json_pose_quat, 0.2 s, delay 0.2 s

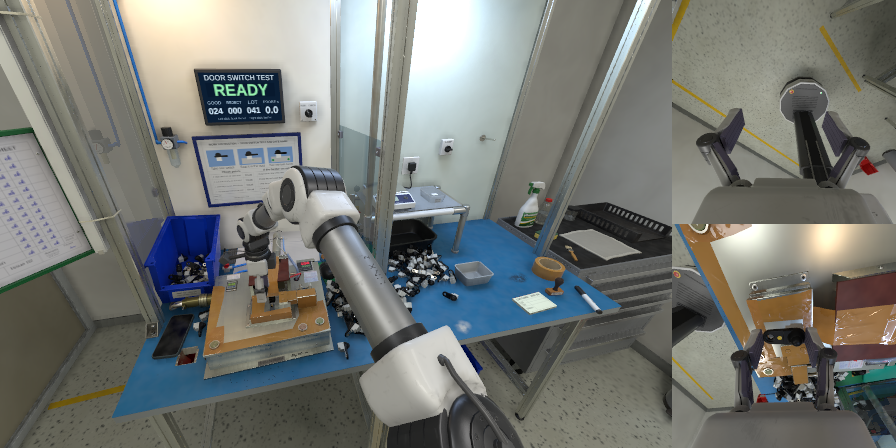R 627 -496 180, 0 1 -100, 61 -79 0, 54. L 563 247 329, 0 0 -100, 0 -100 0, 96. Camera 105 -79 758, 47 -74 -48, -84 -53 0
{"right": {"position": [0.627, -0.496, 0.180], "rotation": [0.003, -0.947, -0.322, -0.003], "gripper": 0.054}, "left": {"position": [0.563, 0.247, 0.329], "rotation": [0.001, -1.000, 0.000, 0.001], "gripper": 0.096}}

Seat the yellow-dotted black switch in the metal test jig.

{"right": {"position": [0.615, -0.513, 0.177], "rotation": [0.001, -0.923, -0.386, 0.001], "gripper": 0.044}, "left": {"position": [0.564, 0.247, 0.328], "rotation": [0.000, -1.000, 0.000, 0.000]}}
